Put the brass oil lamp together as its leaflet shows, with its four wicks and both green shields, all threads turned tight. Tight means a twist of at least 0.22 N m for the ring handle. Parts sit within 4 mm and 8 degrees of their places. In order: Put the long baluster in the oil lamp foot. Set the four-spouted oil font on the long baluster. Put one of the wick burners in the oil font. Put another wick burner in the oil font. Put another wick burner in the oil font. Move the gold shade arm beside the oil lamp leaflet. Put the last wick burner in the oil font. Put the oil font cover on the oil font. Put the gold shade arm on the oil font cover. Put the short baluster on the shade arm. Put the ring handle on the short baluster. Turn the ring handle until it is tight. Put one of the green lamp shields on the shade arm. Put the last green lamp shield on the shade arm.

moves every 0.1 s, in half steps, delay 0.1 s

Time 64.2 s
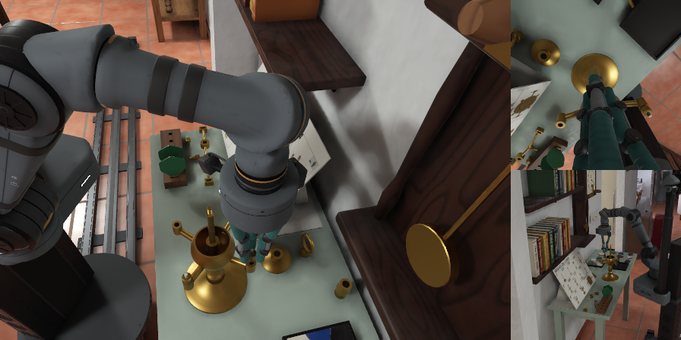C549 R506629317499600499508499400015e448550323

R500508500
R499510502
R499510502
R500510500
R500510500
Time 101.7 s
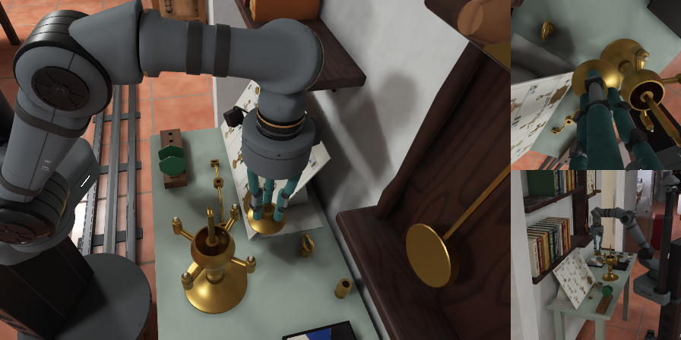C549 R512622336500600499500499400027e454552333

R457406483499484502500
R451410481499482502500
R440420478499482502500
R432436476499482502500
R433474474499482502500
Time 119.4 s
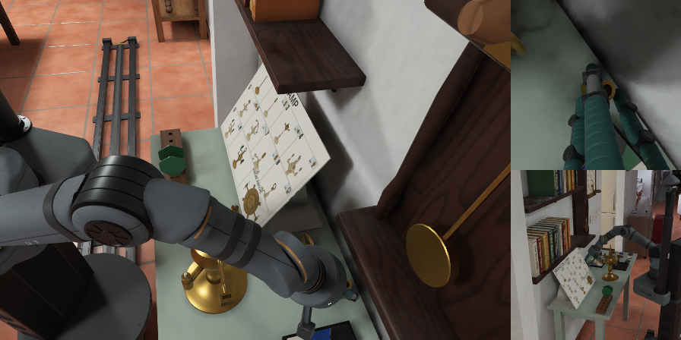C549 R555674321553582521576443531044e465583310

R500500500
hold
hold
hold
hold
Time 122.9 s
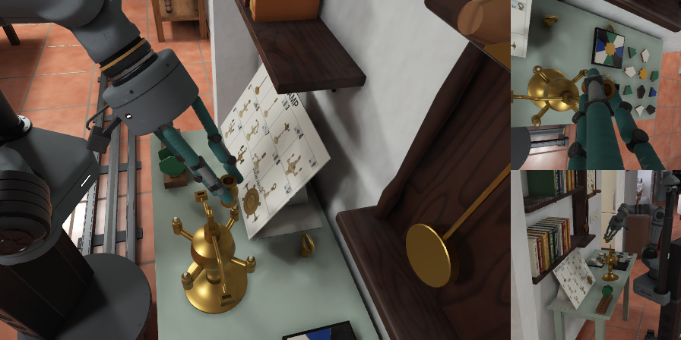C549 R493597328552583480577444470030e400542320

R484522499e494500486
R498520501
hold
hold
R499498498501500498500
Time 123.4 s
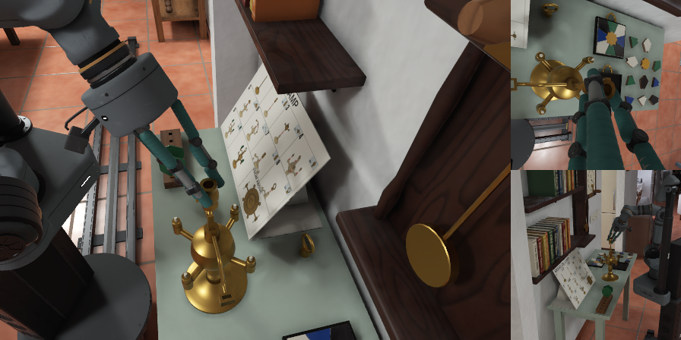C549 R487600328551583478577445468030e398542316

hold
R500498500
R499500502
R499508502499500502500
R498516499501500502500
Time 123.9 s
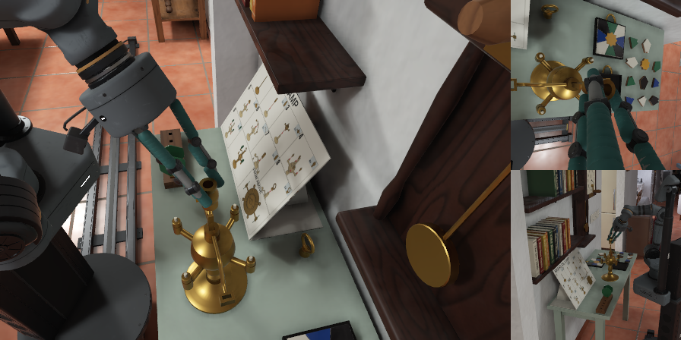C549 R487599328551583478577444468030e397542316

R498522499
R500524500
R500526500
R500526500
R498528499e506494495
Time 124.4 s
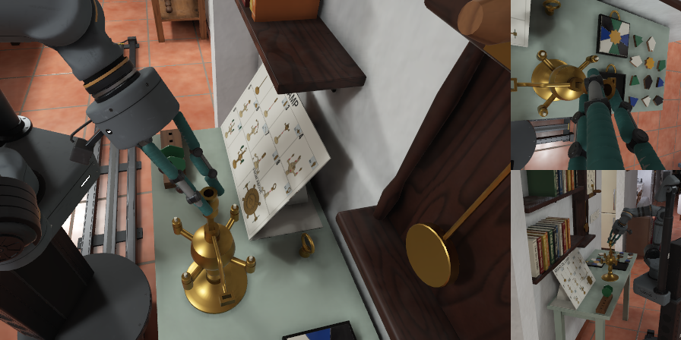C549 R487606328551584479577445468030e397542316

R498530499e507492496
R498532499
R501532502
R499528502
R498518499
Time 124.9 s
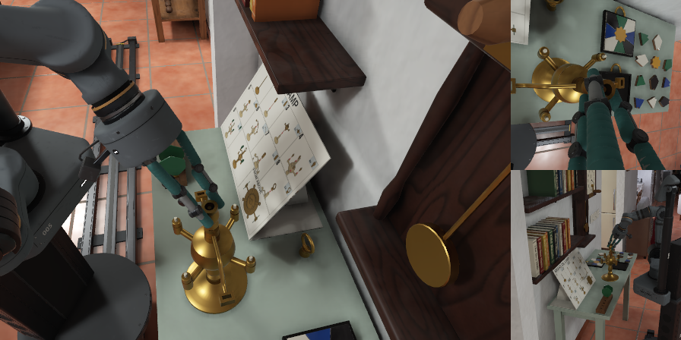C549 R487614328551584479577445468030e399541316

R498508499
hold
hold
hold
R500500500500500500515
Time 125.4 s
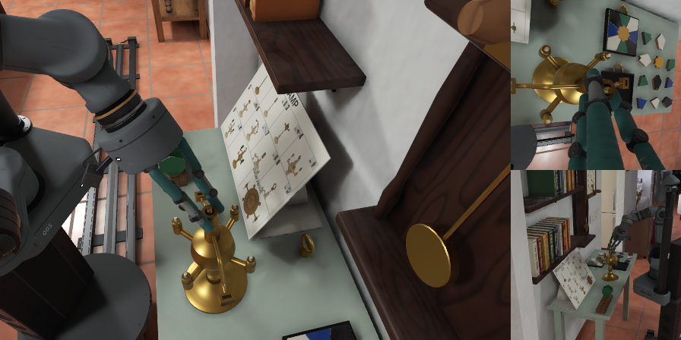C549 R487617328550584479577445468030e399541316

hold
hold
hold
hold
hold
R497490503
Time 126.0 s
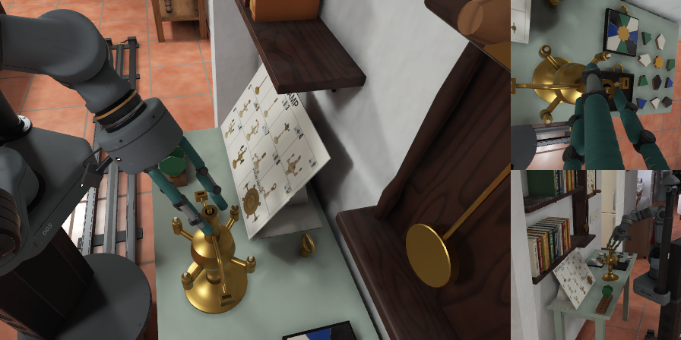C549 R487617328550584479577445468045e399541316

R490476507503500503500
R489456516507502504500
R495434524511504505500
R518430530512504508500
R553442532516504509500
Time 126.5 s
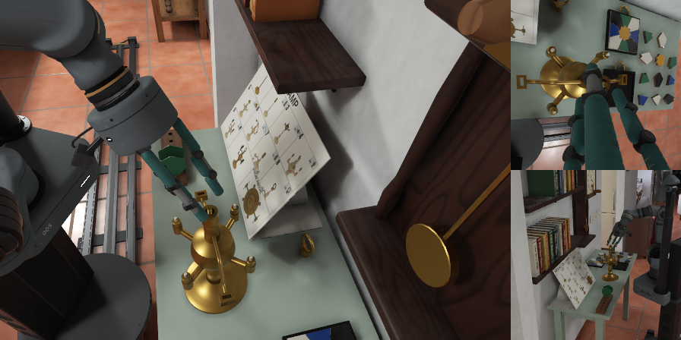C549 R485607331548586482578449464045e398541315

R585466531516504509511
R600490527514504508500e606514537
R603512524514502508500
R599526517515502506500
R597540516515504505500
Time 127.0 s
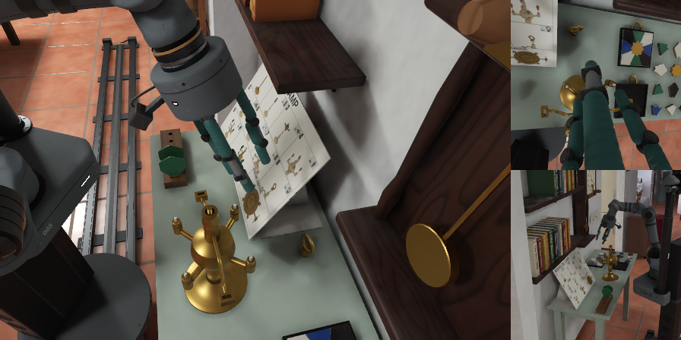C549 R505600339539592494581463455056e422543325

R592556514515504505500
R580568511515504506500
R571580506515504506500
R557590504515504506500
R541596502517504507500
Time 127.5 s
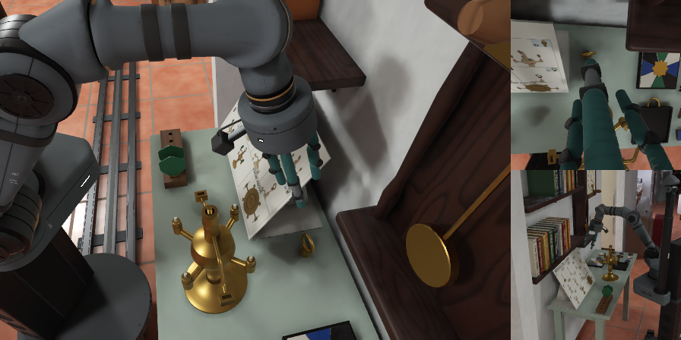C549 R528616343531595505582476448056e447553329

R526600497517504507500e540548478
R515606492514504508500
R507602492511504505500
R500594492
R494576492
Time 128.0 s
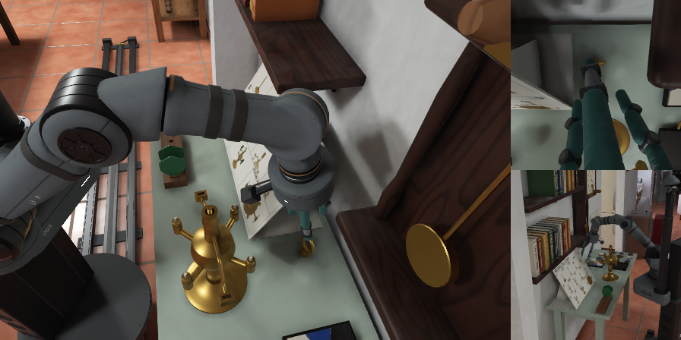C549 R534643342523596517581490443056e458565325

R496554493502500501500
R499532496
hold
hold
R498500499
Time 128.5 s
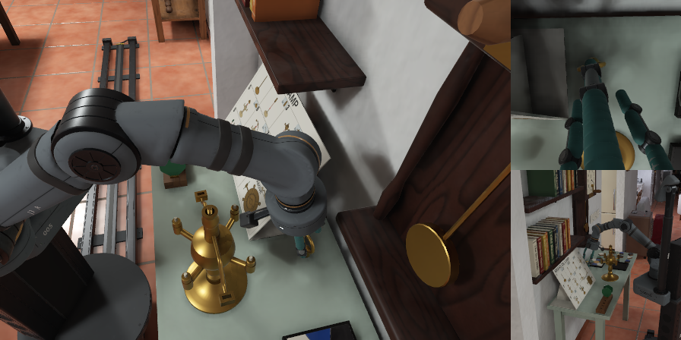C549 R534655341523596518581491442056e460569323

hold
R502508501
R505522506
R510536507501502498500
R514548510
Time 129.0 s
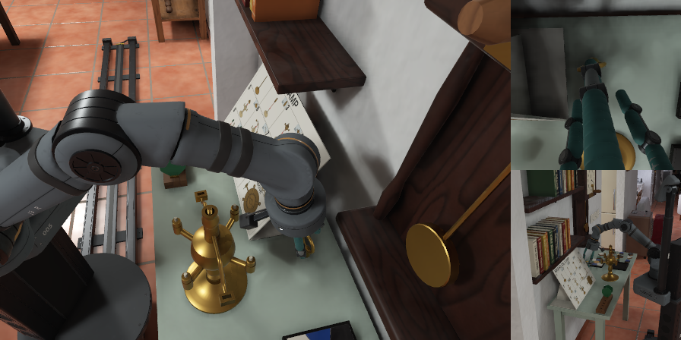C549 R534657341523596518581491442056e460570323

R512550508
R510544507
R510538507
R508536507
R508534507
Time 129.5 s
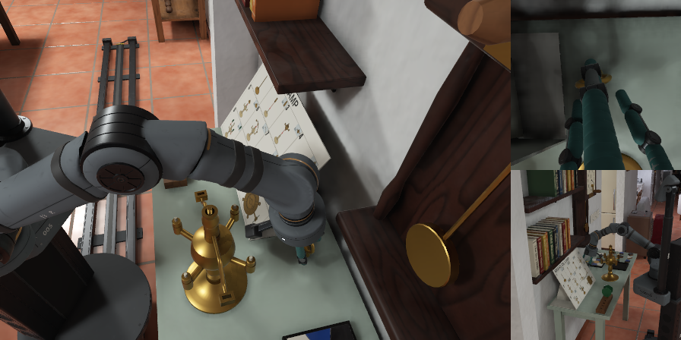C549 R537670344524595518581491442056e465577325

R507530504
R503520503
hold
R500500500
R500500500
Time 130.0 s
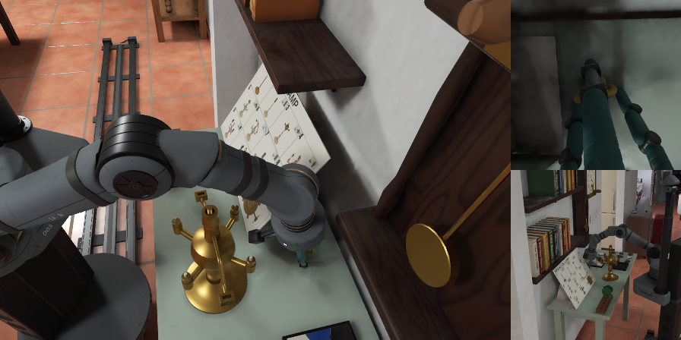C549 R538676345524595518581491442056e467581326

R500500500500500500460
R500500500500500500460
R500500500500500500460
R500500500500500500460
R500500500500500500466
hold
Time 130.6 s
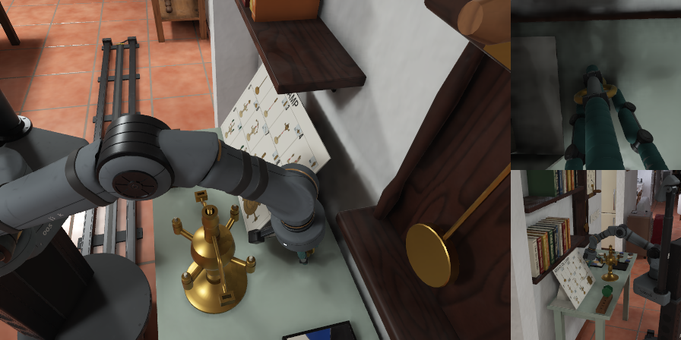C549 R538676345524595518581491442036e467581326

hold
hold
hold
hold
R498496499
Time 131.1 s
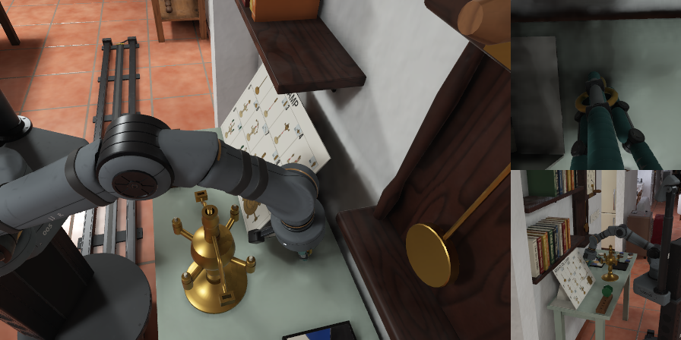C549 R538676345524595518581491442022e467581326

R497486497
R495476494e487492494
R495474496
R496482499
hold
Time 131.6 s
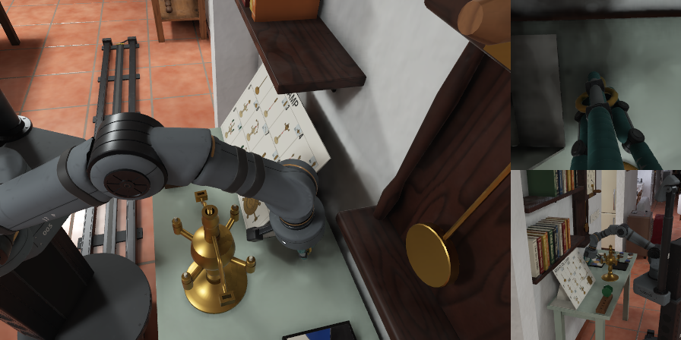C549 R537672344524595518581491442021e465579325

R501498498
hold
hold
hold
R494482500499502502500
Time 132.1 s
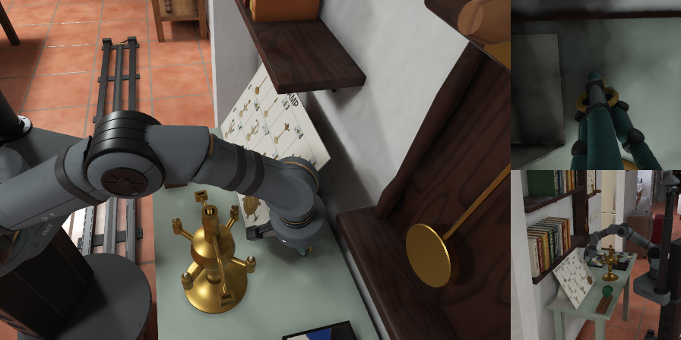C549 R537671344524595518581491442021e465578325

R487462500499504502500
R476436503497506503500
R467420505498506506500
R461410512498508506500
R457406512498508508500
